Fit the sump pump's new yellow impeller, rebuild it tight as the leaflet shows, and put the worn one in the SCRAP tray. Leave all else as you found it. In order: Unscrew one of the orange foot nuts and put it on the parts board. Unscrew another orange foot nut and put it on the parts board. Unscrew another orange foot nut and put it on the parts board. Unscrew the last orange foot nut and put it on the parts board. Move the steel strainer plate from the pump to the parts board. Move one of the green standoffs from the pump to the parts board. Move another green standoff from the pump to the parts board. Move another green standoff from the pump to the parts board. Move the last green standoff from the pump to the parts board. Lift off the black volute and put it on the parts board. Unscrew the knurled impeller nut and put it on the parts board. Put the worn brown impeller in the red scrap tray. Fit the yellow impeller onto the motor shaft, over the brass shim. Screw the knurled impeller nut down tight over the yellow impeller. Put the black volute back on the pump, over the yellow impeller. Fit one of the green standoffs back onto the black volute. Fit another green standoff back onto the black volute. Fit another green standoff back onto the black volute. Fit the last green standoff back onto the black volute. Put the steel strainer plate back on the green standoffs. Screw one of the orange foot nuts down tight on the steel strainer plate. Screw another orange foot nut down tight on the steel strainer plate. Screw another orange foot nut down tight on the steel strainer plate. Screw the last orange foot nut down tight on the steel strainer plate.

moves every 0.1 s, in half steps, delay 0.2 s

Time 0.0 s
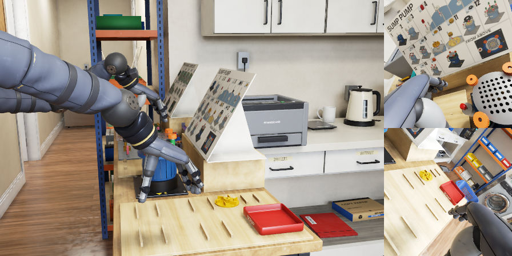C512 R488576442500600500586500551096t515488623i521606624m504606625r487607622l472604602e420497372 L466560567500600500414500449096t515512623i521394624m504394625r487393622l472396602e381544592

hold
R500494500 L500494500
R500482500e500482500 L500482500e500482500
R500472500e502470501 L500472500e500470500
R498474499e503470500 L498472499e499472502
R497486500 L497486500
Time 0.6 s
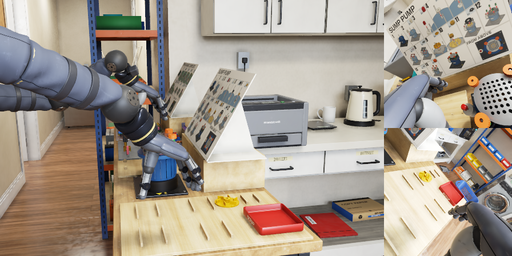C512 R488573442500600500586500551096t515488623i521606624m504606625r487607622l472604602e420493372 L466556567500600500414500449096t515512623i521394624m504394625r487393622l472396602e381541592

hold
R502500501
hold
L500498500
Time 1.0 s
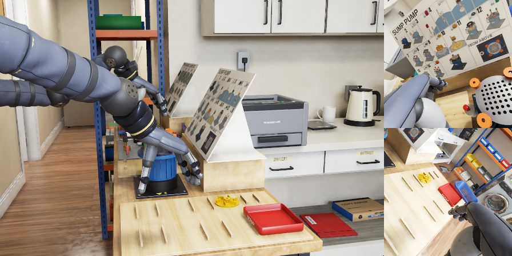C512 R488571442500600500586500551096t515488623i521606624m504606625r487607622l472604602e420492372 L466555567500600500414500449096t515512623i521394624m504394625r487393622l472396602e381539592

R499498502
R492486522500498500500 L489500509
R484470550500494500500 L476498522
R476454574500492500500e522484524 L452498541
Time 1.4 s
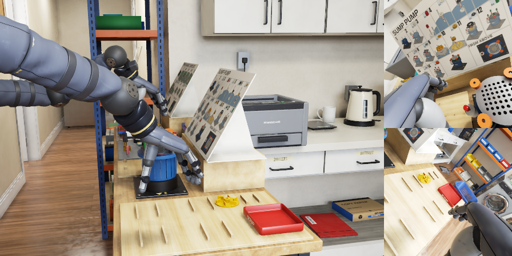C512 R488570444500600500585500552096t515488623i521606624m504606625r487607622l472604602e421492372 L465554567500600500414500449096t515512623i521394624m504394625r487393622l472396602e380539593

R471444590500490500500e525466539 L428496557
R466446589500488500500e521458547 L423496560
R467450579500490500500 L429496553
R475464555500494500500 L452496535
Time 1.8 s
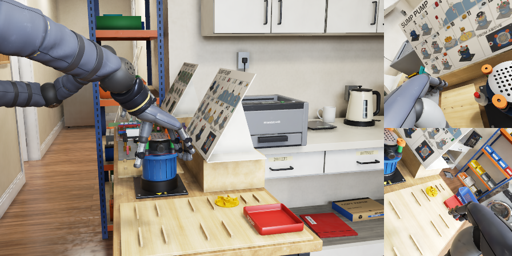C512 R482559462500600500581500558096t515488623i521606624m504606625r487607622l472604602e426485380 L452554578500600500414500449096t515512623i521394624m504394625r487393622l472396602e368541602

R484478531502496501500 L472498518
R487482528503496500500 L467498517
R480478539503494500500 L447498529
R462472560500492500500 L432498537
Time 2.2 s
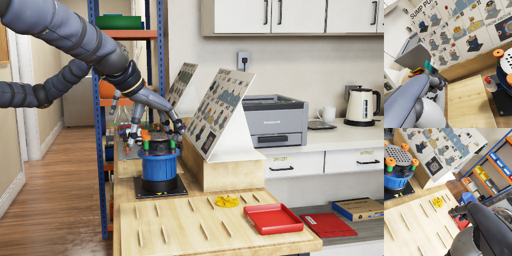C512 R478553471500600500579500561096t515488623i521606624m504606625r487607622l472604602e427479387 L443553585500600500414500449096t515512623i521394624m504394625r487393622l472396602e359542607

R447470578500490500500e514472549 L428498539
R452480569500490500500e517484538 L444500529
R467492545500492500500e518496525 L469500515
R475498529502496501500e518504516 L467498511
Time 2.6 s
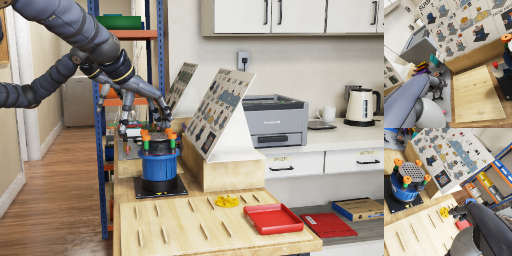C512 R468547486500600499574500567096t515488623i521606624m504606625r487607622l472604602e429473396 L429553593500600500414500449096t515512623i521394624m504394625r487393622l472396602e344543611

R475500526502496501500e514502514 L443500517
R457498542500492500500e519500527 L416500525e404488511
R433498564500490500500e532504543 L396498530
R418500572500488500500e541510553 L404500526
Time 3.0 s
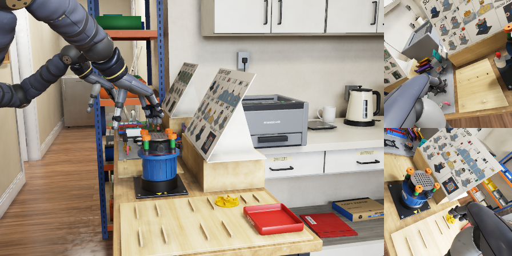C512 R462547494500600500571500570096t515488623i521606624m504606625r487607622l472604602e433474401 L417553596500600500414500449096t515512623i521394624m504394625r487393622l472396602e330542614

R414500571500486500500e546516563 L428500517
R427500559502488501500e542518559 L462500507
R443502543502490501500e532516548 L489500501
R467500524e519512527 L500500500
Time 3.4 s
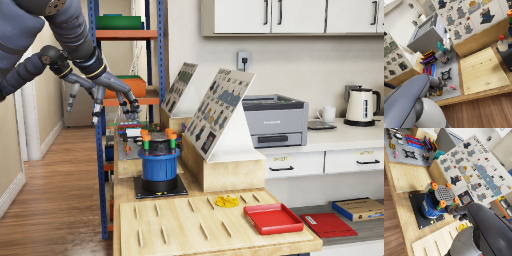C512 R444547509500600499565500576096t515488623i521606624m504606625r487607622l472604602e443476414 L401553601500600500414500449096t515512623i521394624m504394625r487393622l472396602e310538613

hold
hold
hold
R500500500
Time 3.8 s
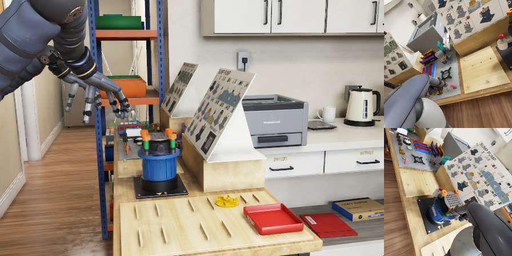C512 R440547512500600499563500578096t515488623i521606624m504606625r487607622l472604602e445478417 L401553601500600500414500449096t515512623i521394624m504394625r487393622l472396602e310538613

B501500506
B504500518
B507500532
L499502504 B509500545
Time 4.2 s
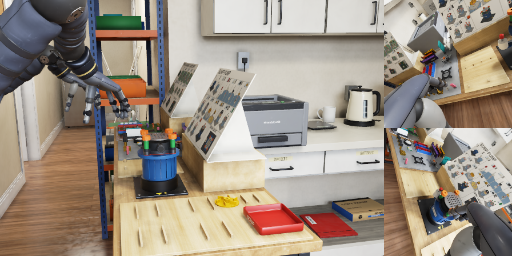C512 R439547516500600500560500580096t515488623i521606624m504606625r487607622l472604602e447478420 L397553603500600500416500446096t515512623i521394624m504394625r487393622l472396602e308538613

R499500504 B511501557
L496500502 B513501565
B515501570
B515501572
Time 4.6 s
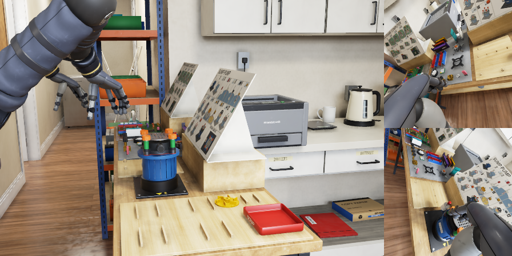C512 R435547534500600500547500588096t515488623i521606624m504606625r487607622l472604602e458477442 L380553613500600500425500434096t515512623i521394624m504394625r487393622l472396602e289538608

L500500500 B515501571
R500500500 B514501567
B513501560
B510501550
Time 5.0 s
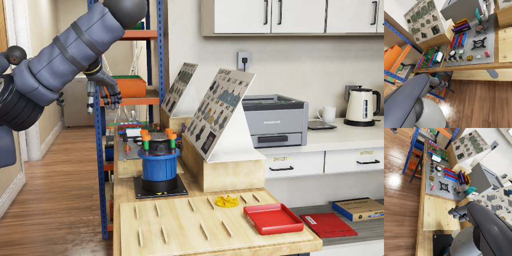C512 R426547557500600500527500596096t515488623i521606624m504606625r487607622l472604602e468477472 L355553623500600500441500419096t515512623i521394624m504394625r487393622l472396602e267538598

B508500538
L503498497 B505500525
L504498498
R503500497 B502500495
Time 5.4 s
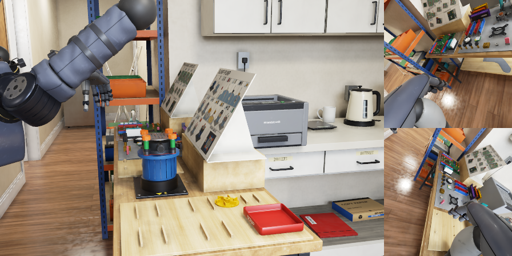C512 R418547570500600499515501599096t515488623i521606624m504606625r487607622l472604602e470477490 L339553626500600500452500412096t515512623i521394624m504394625r487393622l472396602e255538590

B505500480
L503500500 B509500466
R504502501 L506502502 B512500453
R506502500 B515499442
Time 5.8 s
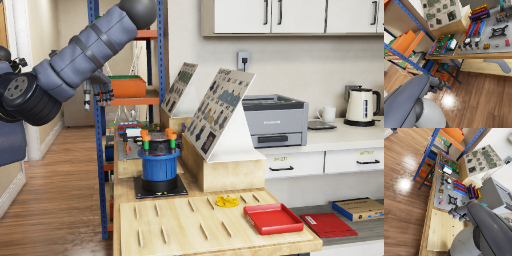C512 R423547567500600500520500598096t515488623i521606624m504606625r487607622l472604602e471477486 L347553628500600500447500415096t515512623i521394624m504394625r487393622l472396602e262538597

R504500498 L506500500 B517499434
L504498498 B518499430
B519499428
B519499429
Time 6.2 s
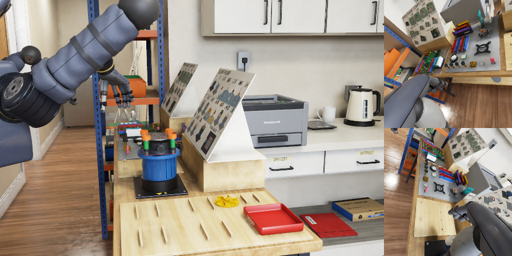C512 R442547558500600500538500592096t515488623i521606624m504606625r487607622l472604602e473478468 L380553632500600500432500427096t515512623i521394624m504394625r487393622l472396602e289538618

B517499434
B515499442
B512499453
B509500465
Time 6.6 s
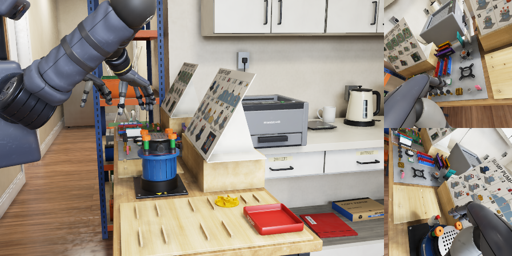C512 R459547544500600500556500583096t515488623i521606624m504606625r487607622l472604602e471478450 L413553629500600500419500442096t515512623i521394624m504394625r487393622l472396602e322538634

B506500480
R496498502 L494500500 B502500493
hold
R496498502 L494498500
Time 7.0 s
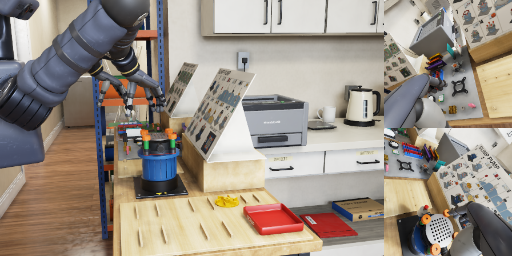C512 R464547539500600500562500578096t515488623i521606624m504606625r487607622l472604602e470478443 L424553627499600500415500448096t515512623i521394624m504394625r487393622l472396602e333538638

hold
hold
hold
hold
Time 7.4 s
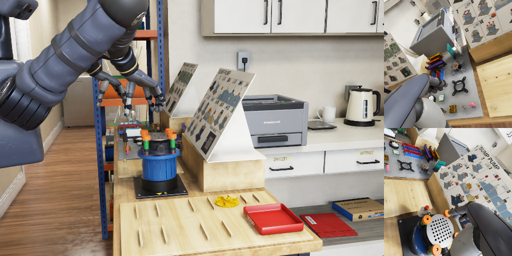C512 R463547539500600500562500579096t515488623i521606624m504606625r487607622l472604602e470477444 L423553627500600500415500448096t515512623i521394624m504394625r487393622l472396602e333538638

Ri501500500r500487501l500497502
Ri502500500m501500500r500460494l502476507
Ri502500500m502500500r502440468l506444494
Rm502500500r503452451l507441464
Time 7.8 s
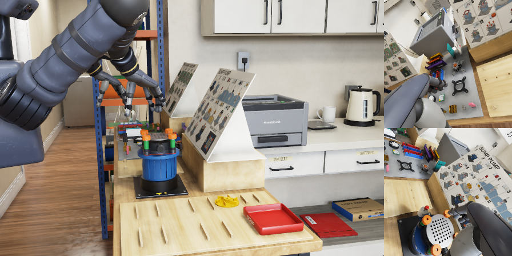C512 R463547539500600500562500579096t515488623i523605624m505606625r487575619l473586609e470477444 L423553627500600500415500448096t515512623i521394624m504394625r487393622l472396602e333538638

Rr502478456l504465454
Rr501496477l501494469
Rl500501487
Rr500501497
